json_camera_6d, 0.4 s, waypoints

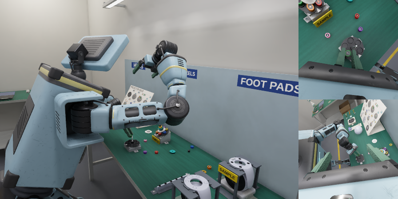R -26 -140 1033, -53 44 72, 83 12 54, 110. L -119 214 1190, 49 87 -1, -41 22 -88, 19. Base. Camera 578, 1 -97 -24
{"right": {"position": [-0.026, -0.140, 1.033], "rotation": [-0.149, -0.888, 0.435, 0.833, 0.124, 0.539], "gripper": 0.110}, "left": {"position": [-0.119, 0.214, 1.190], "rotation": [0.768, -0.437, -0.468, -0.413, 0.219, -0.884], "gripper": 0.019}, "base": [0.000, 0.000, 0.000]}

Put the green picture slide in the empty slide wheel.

{"right": {"position": [-0.027, -0.140, 1.033], "rotation": [-0.149, -0.888, 0.435, 0.833, 0.124, 0.539], "gripper": 0.110}, "left": {"position": [-0.119, 0.225, 1.193], "rotation": [0.768, -0.438, -0.467, -0.413, 0.219, -0.884], "gripper": 0.013}, "base": [0.000, 0.000, 0.000]}
